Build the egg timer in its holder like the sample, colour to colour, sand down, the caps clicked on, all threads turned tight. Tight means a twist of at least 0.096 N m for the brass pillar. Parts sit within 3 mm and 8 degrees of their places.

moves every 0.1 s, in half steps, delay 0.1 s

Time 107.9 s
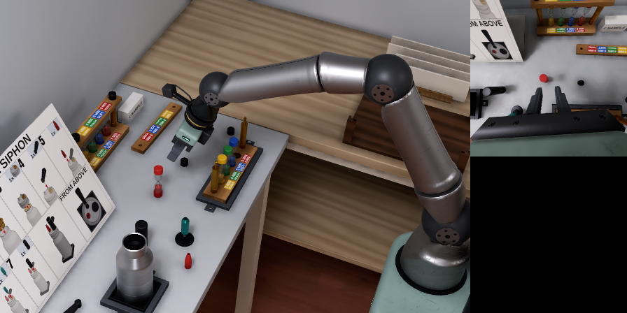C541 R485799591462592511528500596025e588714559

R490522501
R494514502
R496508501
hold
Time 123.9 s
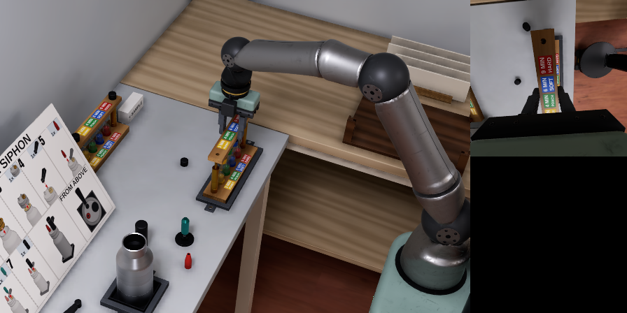C541 R520800613501600500593499463036e589714561

hold
hold
hold
R500502500
R501506499
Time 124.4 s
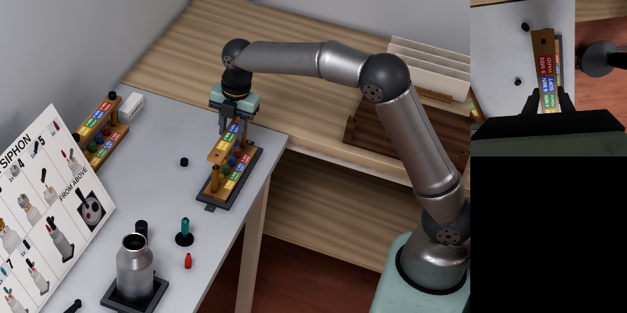C541 R520800613500600500593500462036e589714561

R501510499
R499510499
R500510500
R500510500
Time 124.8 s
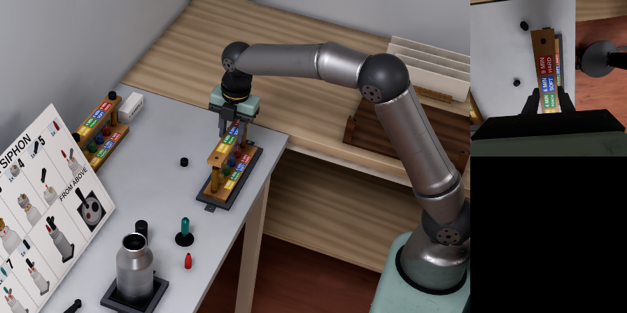C541 R520802613500600500593500462036e588714561

R500510500
R500510500
R500510500
R500510500
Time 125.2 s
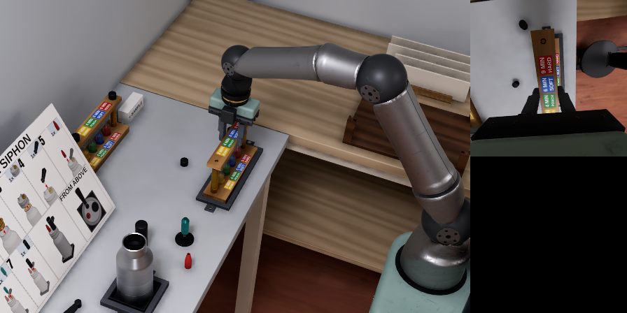C541 R520805613500600500593500462036e588714561

R500510500
R500508500
R500510500
R500510500
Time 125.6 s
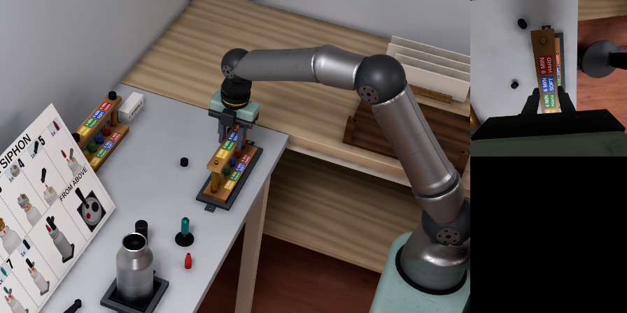C541 R520807613500600500593500462036e587715561

R500510500
hold
R500500500
hold
hold
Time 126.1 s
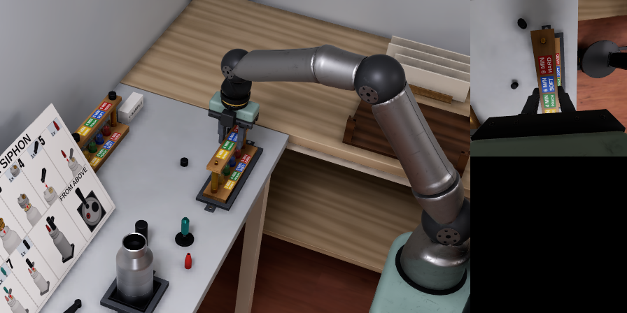C541 R520807613500600500593500462036e587715561

hold
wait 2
R500500500500500500510
hold
hold
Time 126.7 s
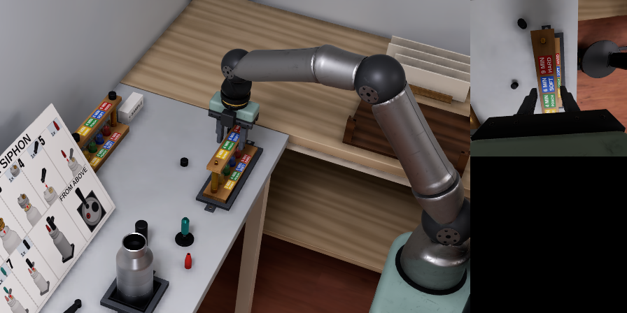C541 R520807613500600500593500462046e587715561

hold
R500488500500496500500
R500464503500488500500
R503450524501470501500
R508452560505448503500
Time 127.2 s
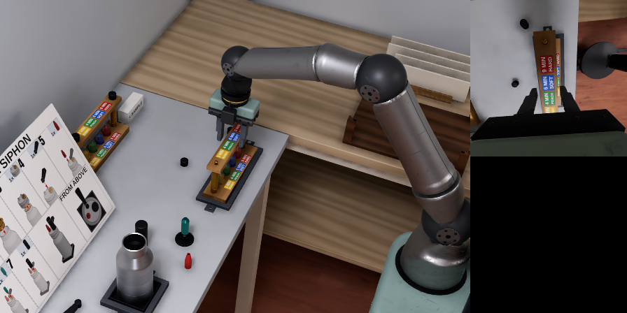C541 R520803613500600500594500466046e588714561

R513466587507434505500
R515480599507432505500
R514496603508432503500
R511514600510428502500
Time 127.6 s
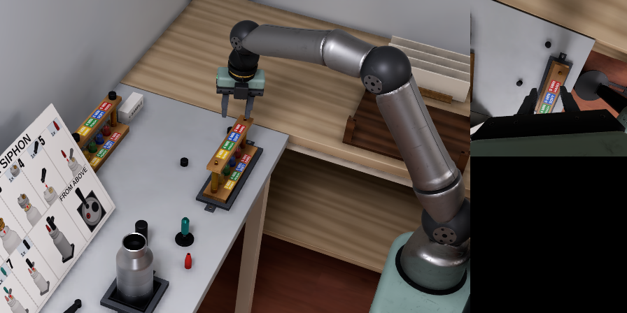C541 R523795630496600504599504511046e591715569

R506538585510432502500
R502566565507442502500
R495588542507454502500
R490596522507464502500
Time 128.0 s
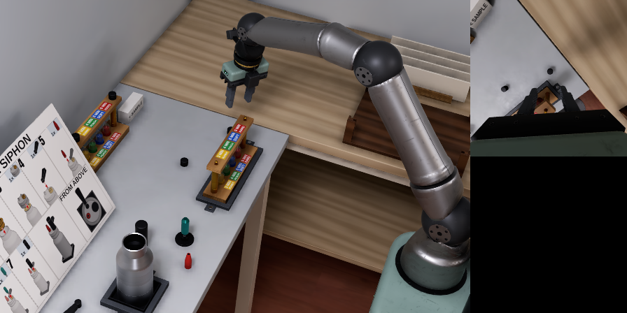C541 R524803649492599507582503557046e589720581

R490584509506474500500
R494558505504484499500
R497532503503490500500
R499518501
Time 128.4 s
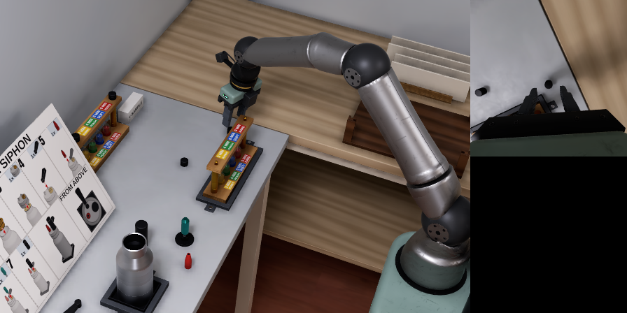C541 R523821652490599509568500573046e585726587

R499512501500498500500
hold
hold
hold
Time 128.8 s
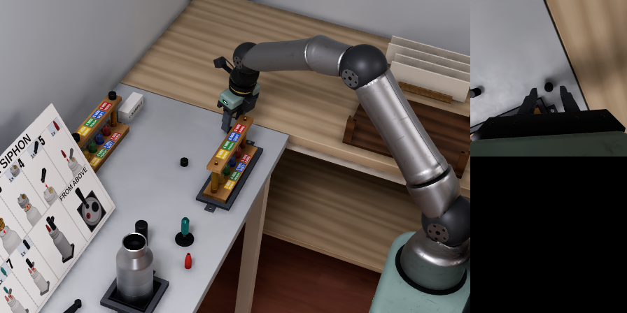C541 R522824652490599509566500575046e585727588

R499514501500500500492
R499526501
R499526501
R499518501
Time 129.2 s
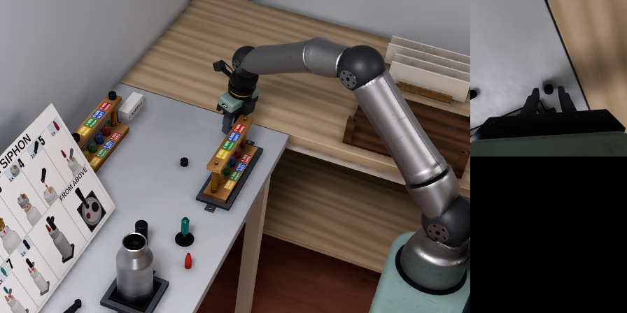C541 R522828653490599509566500575038e584728589

R499512501
R499508501
hold
hold
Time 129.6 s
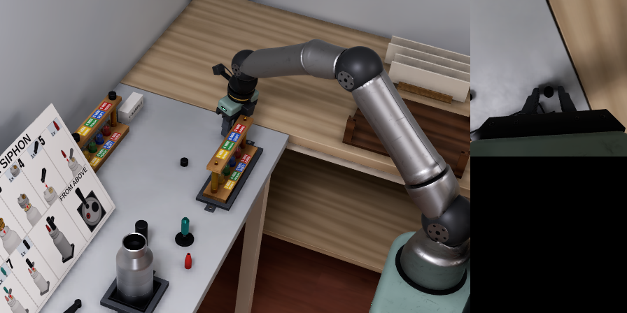C541 R522830653490599509566500575038e583730590

hold
R500500500500500500462
hold
hold
hold
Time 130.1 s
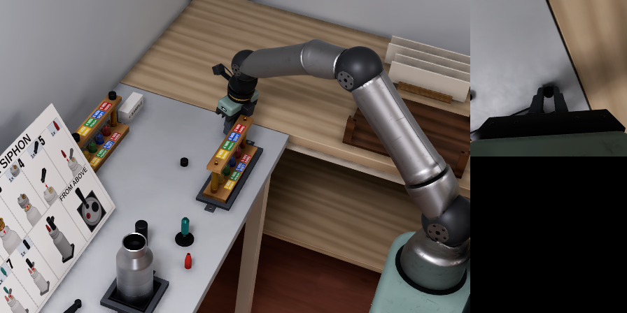C541 R522830653490599509566500575019e583730590

R500490500
R500470500
R500444500
R500424500
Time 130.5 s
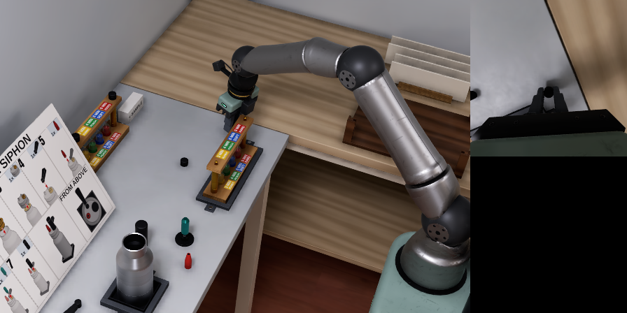C541 R522826653490599509566500575019e584729589

R503414495
R507414483500502500500
R513420467
R520430450
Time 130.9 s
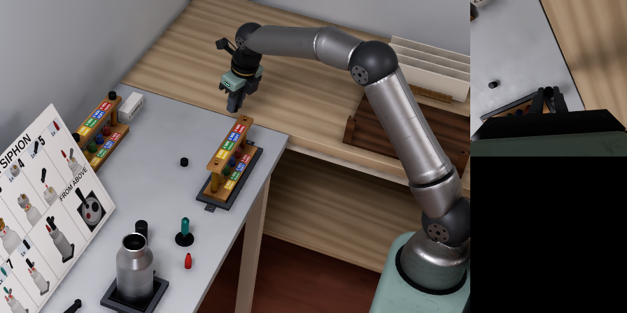C541 R523807650490599509567500575019e588722584

R525444438
R527456431500502500500
R522478443
R512506471
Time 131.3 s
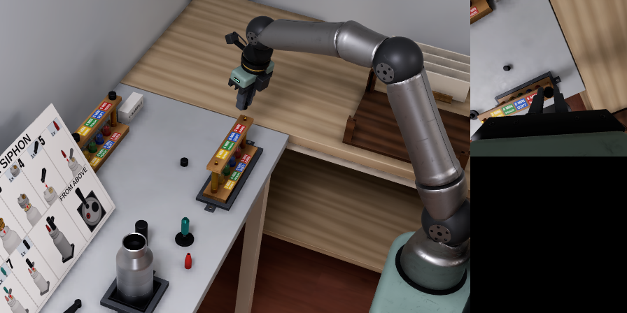C541 R528795637489599510567500574019e597712574

R502520493499500499500
R499516499
R501510499
hold
